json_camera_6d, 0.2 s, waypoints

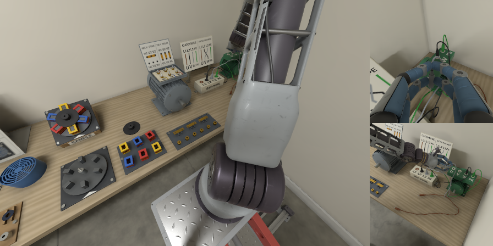R 320 -483 781, 27 -34 90, 93 32 -16, 0, tips 19 -4 147, 18 7 147, -18 11 146, -18 -12 146. Base. Camera 525, 0 -63 -78
{"arm": {"position": [0.320, -0.483, 0.781], "rotation": [0.231, -0.883, -0.409, 0.934, 0.318, -0.161], "gripper": 0.000, "thumb": [0.019, -0.004, 0.147], "index": [0.018, 0.007, 0.147], "middle": [-0.018, 0.011, 0.146], "ring": [-0.018, -0.012, 0.146]}, "base": [0.000, 0.000, 0.000]}

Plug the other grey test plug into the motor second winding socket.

{"arm": {"position": [0.326, -0.514, 0.794], "rotation": [0.159, -0.824, -0.544, 0.925, 0.317, -0.208], "gripper": 0.000, "thumb": [0.019, 0.008, 0.141], "index": [0.018, -0.010, 0.139], "middle": [-0.018, -0.004, 0.140], "ring": [-0.018, 0.002, 0.141]}, "base": [0.000, 0.000, 0.000]}
